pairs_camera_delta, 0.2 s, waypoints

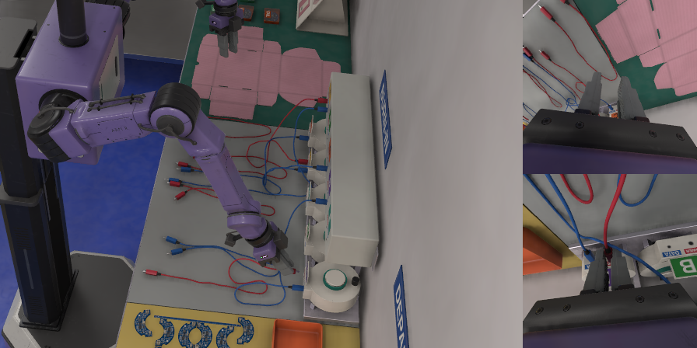R 63 230 1855, 49 65 58, 7 -69 72, 11. L -97 -367 2223, 3 79 61, 69 -46 56, 27. Base. Camera 2329, 9 -71 -70

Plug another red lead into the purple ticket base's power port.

R: position x=-3 y=+11 z=+9 rotation rx=-0.1 ry=-0.1 rz=-0.1 grip=-11 | L: position x=+0 y=+0 z=+0 | base forward=+0 left=+0 turn_left=+0.0
